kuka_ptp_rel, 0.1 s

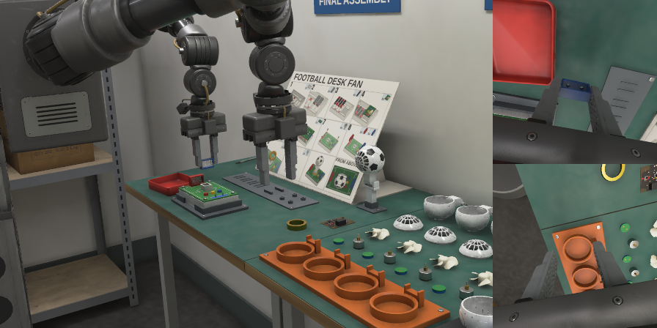R joints 117 48 -124 130 -68 5 -110, 411 -320 151, 0 0 -100, 99 13 1, 46. L joints 100 25 -119 121 -64 -5 100, 428 187 68, 0 0 -100, 99 14 0, 35. Torso joints 727. Base. Camera -32 -1339 469, 34 91 -25, 93 -37 -6

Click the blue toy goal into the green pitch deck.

R: PTP_REL {A1 0.03, A2 0.01, A3 0.01, A4 0.06, A5 -0.01, A6 0.00, A7 0.05}
L: PTP_REL {A1 0.49, A2 -3.45, A3 1.85, A4 -0.01, A5 -0.79, A6 1.24, A7 3.75}
L: GRIP(29.4)
